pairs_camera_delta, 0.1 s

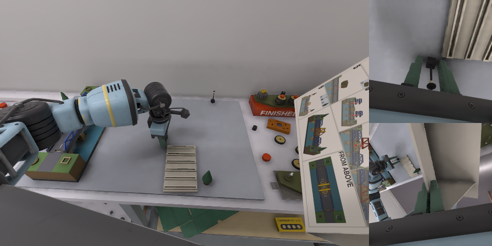R 461 -63 264, -48 46 75, 81 57 16, 3. L -80 66 666, 1 70 72, -14 71 -69, 29. Base. Head 15 46. Camera 1402, 0 -69 -72

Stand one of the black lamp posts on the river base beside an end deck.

R: position x=+0 y=+0 z=+0 rotation rx=+0.1 ry=-0.1 rz=+0.1 grip=+1 | L: grip=-6 | base forward=+0 left=+0 turn_left=+0.0
